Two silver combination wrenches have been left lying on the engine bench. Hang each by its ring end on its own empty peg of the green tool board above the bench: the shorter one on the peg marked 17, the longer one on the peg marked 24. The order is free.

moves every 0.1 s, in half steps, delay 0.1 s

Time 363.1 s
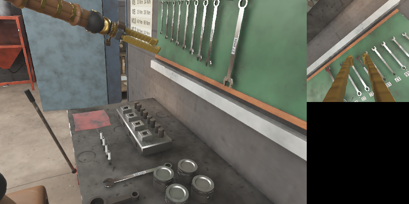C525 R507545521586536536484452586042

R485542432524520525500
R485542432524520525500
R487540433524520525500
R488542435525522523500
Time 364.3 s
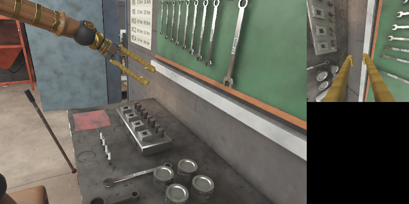C525 R499573479577559525547421539042

R491546441523526519500
R491546444521526518500
R492548447520528520500
R492548447520528520500
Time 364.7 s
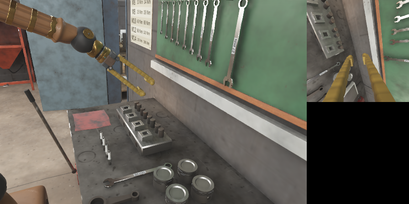C525 R497583467573565522563424515042

R493548448521528518500
R493550448521530518500
R494550451520530517500
R492552453520528517500
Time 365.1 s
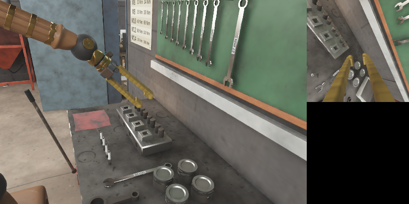C525 R495593456568571519573433488042

R491554454520528517500
R493552455520530517500
R493554458520530517500
R493556458519530518500
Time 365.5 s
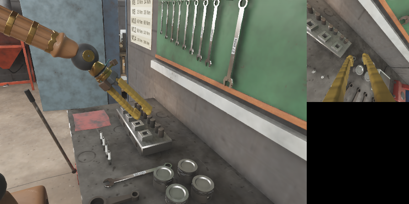C525 R494603447564575517575444466042

R494556461519530518500
R493556463517532517500
R493558465517532517500
R492560470518530516500
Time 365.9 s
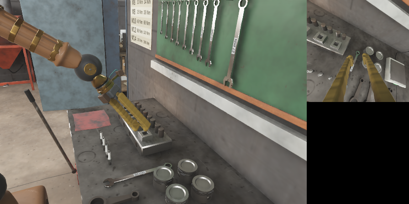C525 R492617438556581515570463440042

R494562471518530516500
R494564474517530517500
R495566476516530519500
R492568480516530519500
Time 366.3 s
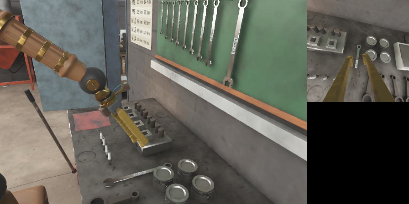C525 R491629433550585515560478423042

R493578483513530519500
R493586485510526520500
R497588488508520520500
R496586492503512520500
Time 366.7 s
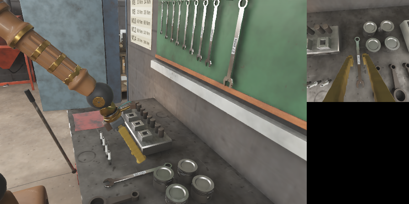C525 R489648429539591515543496410042

R495574496498506516500
R497558498496502512500
R498536499497500508500
R500520500499500504500
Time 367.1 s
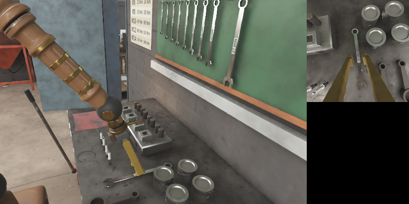C525 R489662428531594513539500408042

R500508500
hold
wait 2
R498502499
R498508499
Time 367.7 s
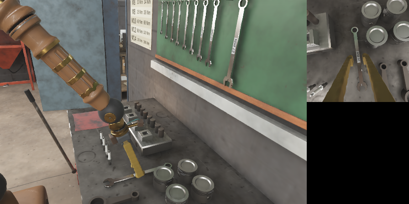C525 R489665428529595513539500408042

R500510497
R500510497
R498508499
R500510500
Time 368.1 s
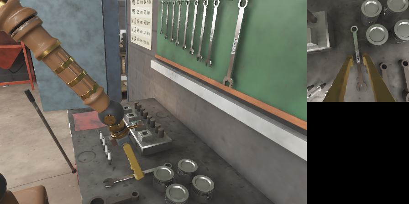C525 R489666428529595513539500408042

R500510500
R500510500
R500508500
R500508500
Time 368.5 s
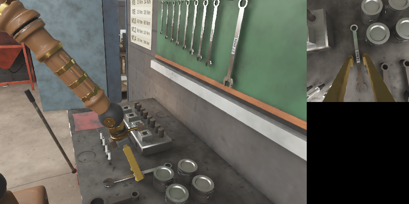C525 R488669428529595513539500408042

R500510500
R500510500499500502500
R500500500500500500500
hold
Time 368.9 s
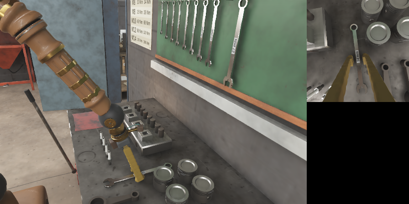C525 R489670428528595512539500408042

hold
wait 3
R500500500499500502460
R500502500499500502460
R500502500500500500460
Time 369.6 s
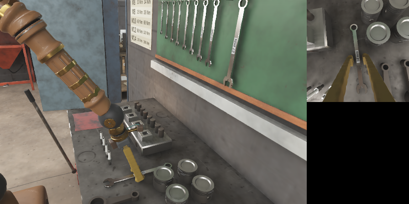C525 R489670427529595512539500408042

hold
R500502500500500500462
hold
hold
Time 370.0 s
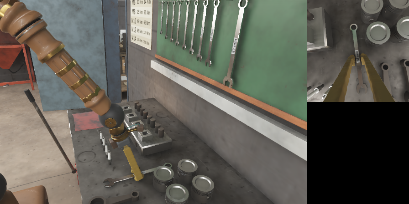C525 R488670427528595512539500408021

hold
hold
R502488501501500496500
R503470502501500491500
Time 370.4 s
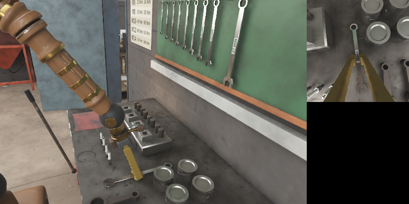C525 R488670427528595512539500408019

R505442504503500490500
R508416503505500486500
R515398506511500485500
R522392511515500486500
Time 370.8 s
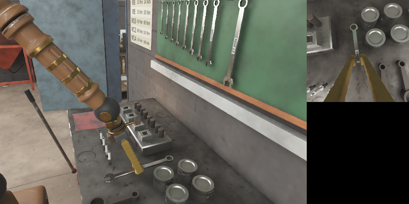C525 R490659428535593514539499408019

R528392516519498487500
R533392519522498486500
R538394520525496486500
R541396522526496484500
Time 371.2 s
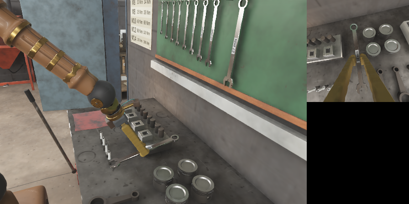C525 R494639431543587524540506408019

R544396524527494483500
R547398527527494480500
R548400530526492477500
R548400530526492474500
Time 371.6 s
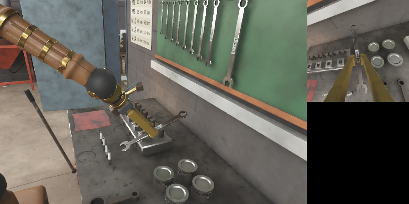C525 R504615436551574543545520413019

R549402531524492473500
R552402530524494470500
R551404532523494468500
R550406534523494468500
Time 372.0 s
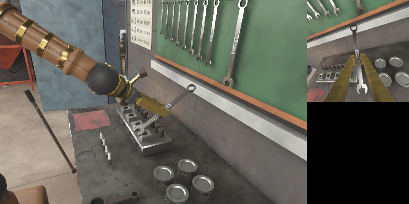C525 R515594443561555558554525420019

R551408535522496466500
R551408535520498465500
R550410536519502464500
R549412538517502463500
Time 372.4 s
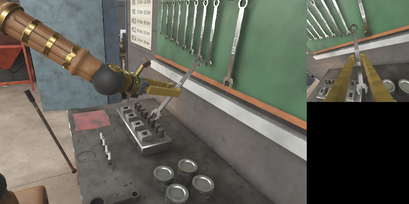C525 R525576450568533565561523425019

R549414538515504462500
R552416538515506462500
R553416539514510463500
R555418540513512465500
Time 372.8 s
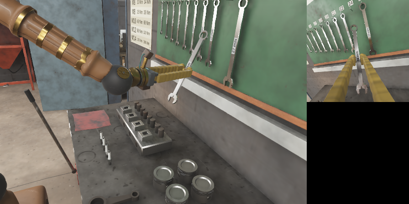C525 R537554458576503565565513425019

R559422541510516465500
R563426543509516467500
R565432543509514474500
R565442540506508482500
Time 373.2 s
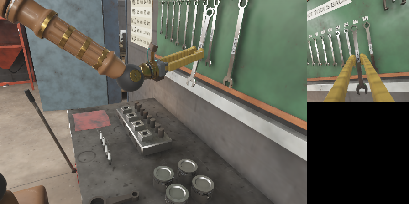C525 R550537467580479556558503419019

R557458534504504488500
R546474526503500492500
R528486516
R513492507
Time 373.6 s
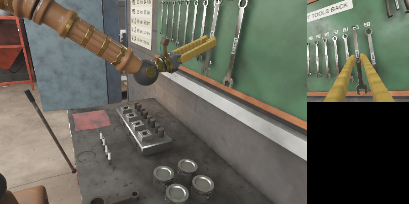C525 R563528474580470552555501416019

R503496502
hold
R499498502500500497500
hold
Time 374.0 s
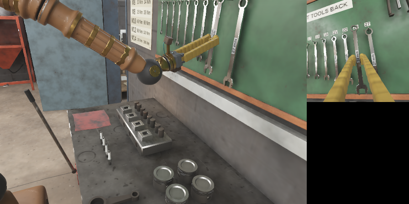C525 R564527475579469552555501417019

hold
R506500505
R515500511
R521498512503500500500
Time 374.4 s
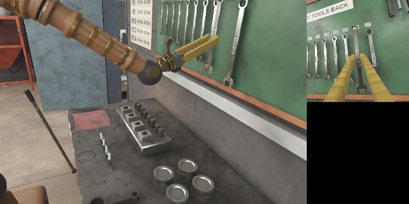C525 R565527475579469552555500417019

R522498511
R522498511
R522498511
R523498509
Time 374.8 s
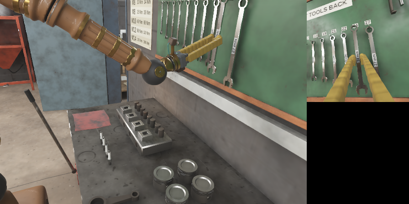C525 R569527478579468552555501417019

R523498509
R520500510
R517502507
R511506505
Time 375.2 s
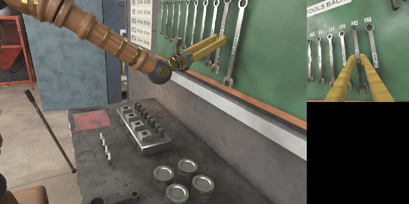C525 R574527480579468552555501417019

R506512502
R503512500
R500510500
R500506500
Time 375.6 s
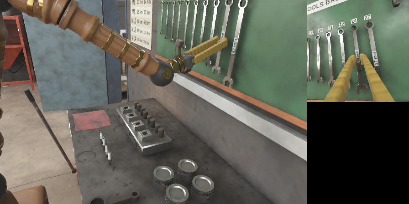C525 R576529481579468552555501417019

hold
hold
R500500500
R500498500500500500500
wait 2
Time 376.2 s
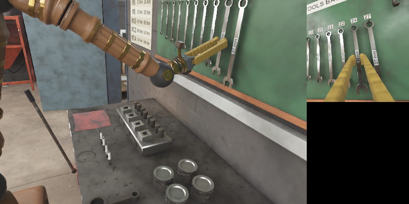C525 R576530481579468552555500417019

hold
R500500500500500500523
hold
hold
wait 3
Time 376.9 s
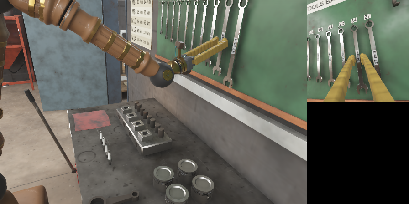C525 R576530481579468552555500417023

hold
hold
R498498499
R489500495
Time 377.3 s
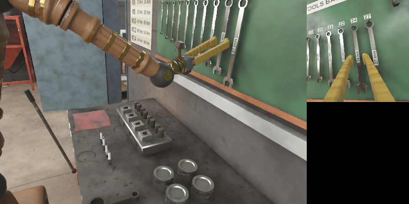C525 R576530481579468552555500417042

R474500488
R451500479499500502500
R429500468
R412498461
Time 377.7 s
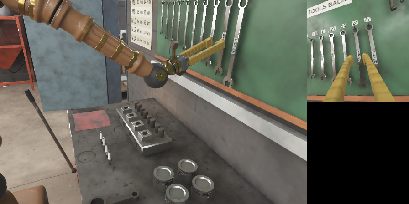C525 R568530477579468552555500417042

R408500460
R412500461
R421500465
R440500474
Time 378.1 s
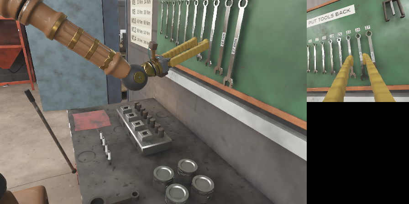C525 R549530469579468552555500417042

R459500482
R478500489
hold
hold
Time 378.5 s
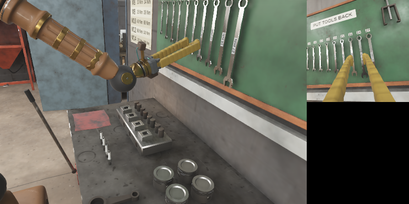C525 R541530465579468552555500417042

hold
hold
hold
hold
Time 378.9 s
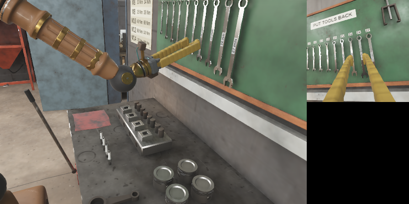C525 R541530465579469552555500417042

hold
hold
hold
hold
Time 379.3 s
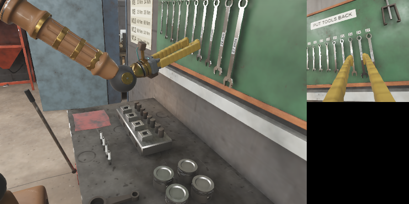C525 R541530465579469552555500417042

done
